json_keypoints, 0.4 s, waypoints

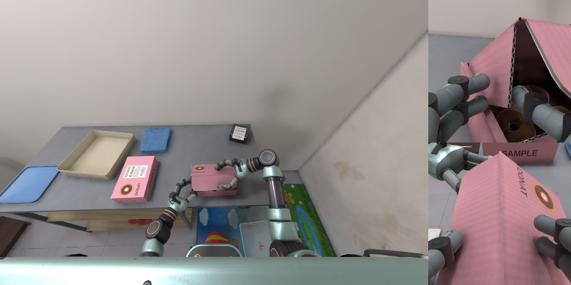R 430 -18 159, -3 83 -56, 100 6 3, 67, tips 0 -43 146, 12 40 147, -12 42 147. L 420 119 103, 90 -41 -16, -39 -91 14, 19, tips 0 19 145, 12 -17 146, -12 -18 146. Base. Head 0 50. Camera 124 11 767, 64 -1 -77, 0 -100 1
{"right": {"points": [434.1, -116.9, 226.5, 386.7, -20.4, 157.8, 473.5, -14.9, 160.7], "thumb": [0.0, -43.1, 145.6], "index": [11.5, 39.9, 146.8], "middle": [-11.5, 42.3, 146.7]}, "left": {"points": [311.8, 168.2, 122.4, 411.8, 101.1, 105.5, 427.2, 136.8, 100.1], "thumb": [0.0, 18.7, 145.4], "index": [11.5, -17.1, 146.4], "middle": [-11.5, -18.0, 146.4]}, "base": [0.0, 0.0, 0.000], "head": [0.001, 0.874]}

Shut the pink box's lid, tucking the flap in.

{"right": {"points": [434.3, -117.1, 226.5, 397.7, -19.6, 158.6, 462.1, -15.6, 160.3], "thumb": [0.0, -36.9, 144.9], "index": [11.5, 33.8, 146.5], "middle": [-11.5, 34.4, 146.5]}, "left": {"points": [280.2, 187.9, 129.7, 379.7, 120.0, 112.9, 395.6, 156.8, 107.3], "thumb": [0.0, 19.6, 145.3], "index": [11.5, -18.1, 146.2], "middle": [-11.5, -18.0, 146.5]}, "base": [0.1, 0.0, 0.000]}
